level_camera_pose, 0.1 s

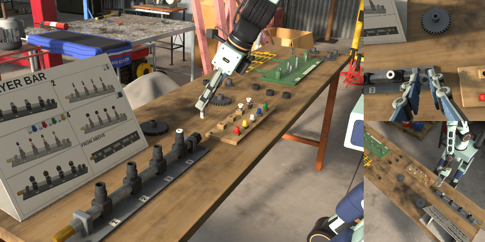R 64 371 952, -42 89 18, 40 0 92, 17. Base. Camera 528, 0 41 91, 100 -1 0
R516593488458589518540500592017 B500500500

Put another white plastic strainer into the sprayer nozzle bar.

R509593476455588513528501596000
